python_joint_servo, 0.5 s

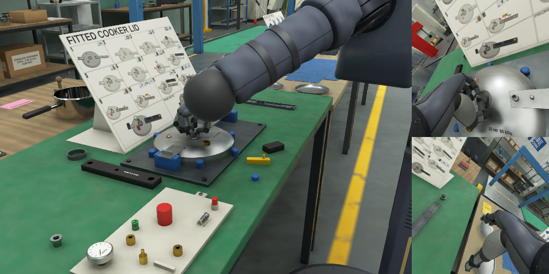R joints 92 102 -83 124 -100 63 -155, 417 -437 253, 0 0 -100, 100 0 0, 96, tips 15 -12 123, 21 106 124, 4 106 125, -13 107 122, -28 104 102. L joints 46 53 -74 125 22 -98 103, 448 242 49, 0 0 -100, -81 -59 0, 7, tips 17 -31 106, 19 -63 108, 6 -44 68, -10 -40 61, -21 -40 55. Torso joints 756. Camera -137 1005 457, 53 -75 -39, -82 -58 -1
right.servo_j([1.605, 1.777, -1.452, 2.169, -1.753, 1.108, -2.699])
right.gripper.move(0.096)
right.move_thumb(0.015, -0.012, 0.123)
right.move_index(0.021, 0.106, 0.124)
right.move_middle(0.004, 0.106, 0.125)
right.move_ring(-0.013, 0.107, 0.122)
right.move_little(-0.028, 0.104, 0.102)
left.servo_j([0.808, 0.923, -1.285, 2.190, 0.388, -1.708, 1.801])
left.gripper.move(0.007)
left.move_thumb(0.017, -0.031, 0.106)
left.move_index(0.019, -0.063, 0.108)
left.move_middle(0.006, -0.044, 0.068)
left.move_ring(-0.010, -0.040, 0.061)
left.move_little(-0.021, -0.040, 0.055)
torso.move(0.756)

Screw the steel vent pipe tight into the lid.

right.servo_j([1.605, 1.776, -1.451, 2.167, -1.751, 1.108, -2.701])
left.servo_j([0.968, 1.221, -1.461, 2.154, 0.658, -0.823, 0.856])
left.gripper.move(0.000)
left.move_thumb(0.018, -0.038, 0.103)
left.move_index(0.020, -0.054, 0.104)
left.move_middle(0.006, -0.044, 0.064)
left.move_ring(-0.010, -0.041, 0.057)
left.move_little(-0.021, -0.041, 0.052)
